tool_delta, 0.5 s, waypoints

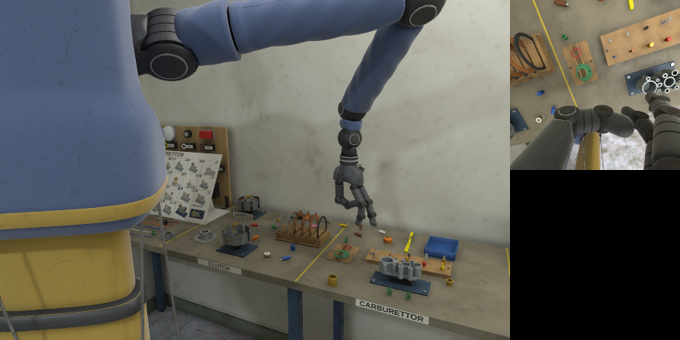R 295 444 1206, -3 100 1, 62 2 -79, 24, tips 0 31 123, 15 96 176, -15 59 178. Base. Camera 632, -1 22 97, 100 4 0

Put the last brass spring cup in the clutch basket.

R589670475500500498500t500499500i500500500m500500500 B500500500
